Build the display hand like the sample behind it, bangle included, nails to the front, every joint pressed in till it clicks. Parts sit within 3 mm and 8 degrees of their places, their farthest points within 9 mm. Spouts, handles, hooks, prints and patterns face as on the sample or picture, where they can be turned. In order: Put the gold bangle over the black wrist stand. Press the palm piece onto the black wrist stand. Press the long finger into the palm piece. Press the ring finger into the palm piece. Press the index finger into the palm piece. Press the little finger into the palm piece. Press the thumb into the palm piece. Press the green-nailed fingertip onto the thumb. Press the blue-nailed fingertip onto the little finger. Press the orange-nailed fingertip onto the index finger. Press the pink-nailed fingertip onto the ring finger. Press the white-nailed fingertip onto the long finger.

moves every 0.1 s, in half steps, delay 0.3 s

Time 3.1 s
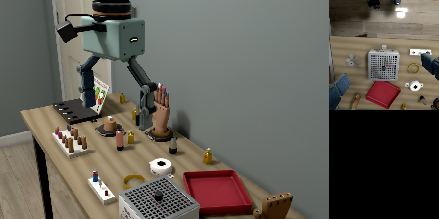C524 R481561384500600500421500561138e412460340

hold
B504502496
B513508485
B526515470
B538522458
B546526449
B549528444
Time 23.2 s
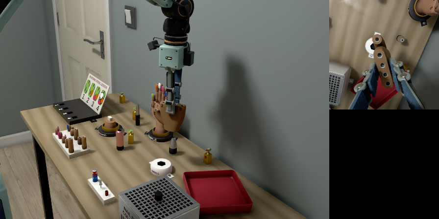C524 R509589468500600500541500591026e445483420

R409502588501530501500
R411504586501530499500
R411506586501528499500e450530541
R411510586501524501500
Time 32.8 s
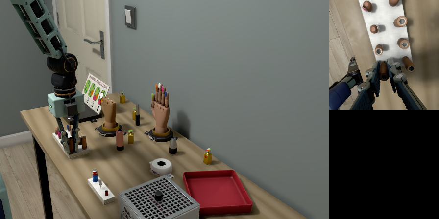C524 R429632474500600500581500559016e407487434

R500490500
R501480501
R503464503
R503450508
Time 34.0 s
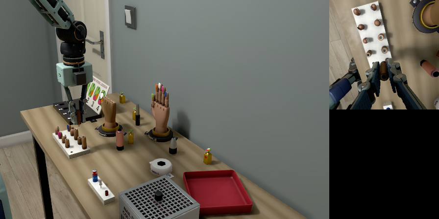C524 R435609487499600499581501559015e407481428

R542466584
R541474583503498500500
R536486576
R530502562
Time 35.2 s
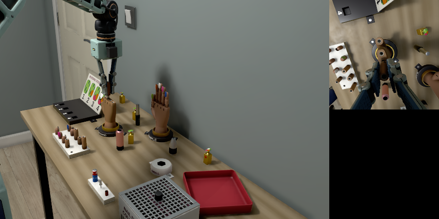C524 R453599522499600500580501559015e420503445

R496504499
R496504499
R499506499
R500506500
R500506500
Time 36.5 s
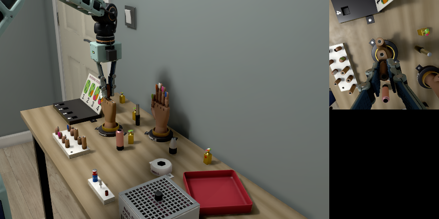C524 R453602522499600501580500559015e419503445

R497530494
R497534494
R497538494
R497544494
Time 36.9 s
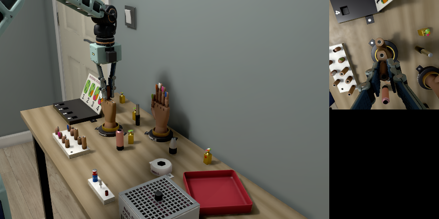C524 R453602522500600502580499560015e419504446

R497548494
R497554494
R497556494
R502506504499500501500
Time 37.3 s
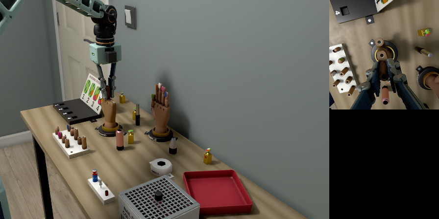C524 R453603522500600502580499560015e419504446

hold
R502506504500500500500
hold
hold
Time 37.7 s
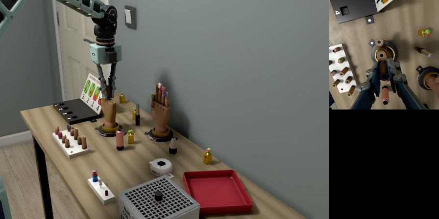C524 R453603522499600501580500560015e419504446

hold
R501502501500500500500
hold
hold
hold
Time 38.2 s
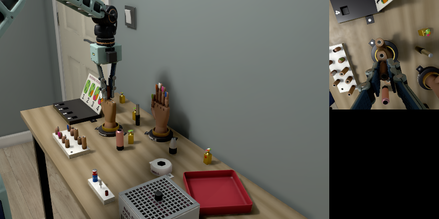C524 R453603522499600501580500560015e419504446

R500500500
hold
hold
hold
R500500500500500500516
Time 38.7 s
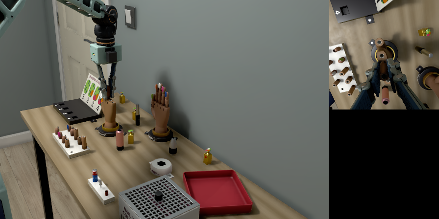C524 R453603522499600501580500560015e419504446

hold
hold
hold
hold
R501490501
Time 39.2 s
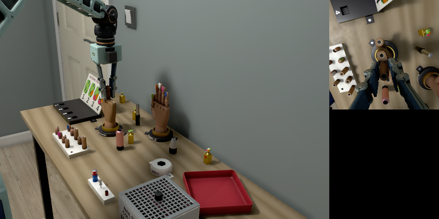C524 R453603522499600501580500560028e419504446

R500476503
R500450500
R500430497500500500492
R495428487
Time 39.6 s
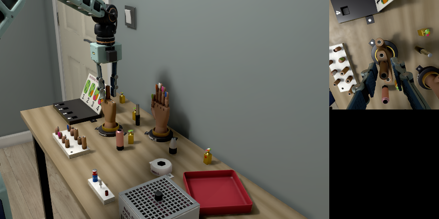C524 R453601522499600501580500560032e419503445

R490442475
R482476451
R478510432
R474538422497502500500
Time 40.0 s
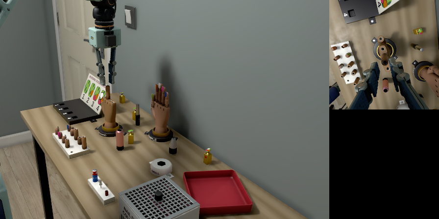C524 R452587521499600502580499560024e419498442

R474552422
R474560422
R475564423
R475568426499502501500
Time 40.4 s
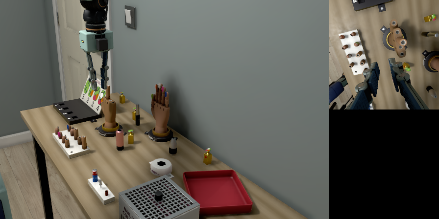C524 R447591506499600501581500559024e413486433

R475570432
R480570441
R485564454499500499500
R490548472
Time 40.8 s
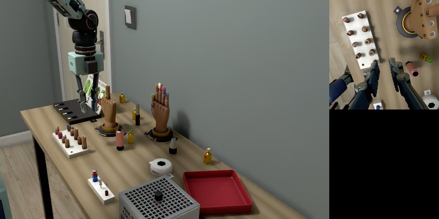C524 R442605489499600501581500558024e411481428

R495532487
R498516496
hold
hold
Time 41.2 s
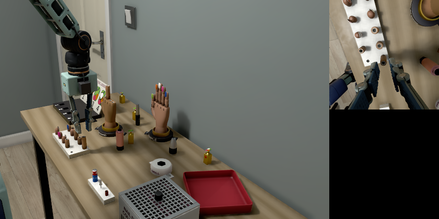C524 R438617481500600500581500558024e410482429

R501510501
R501522501
R500532500
R500536500
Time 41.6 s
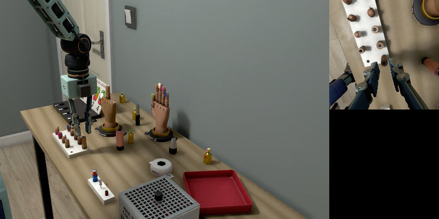C524 R438619481500600500581500558024e410483430

R500538500
R500536500
R500526500
R500516500
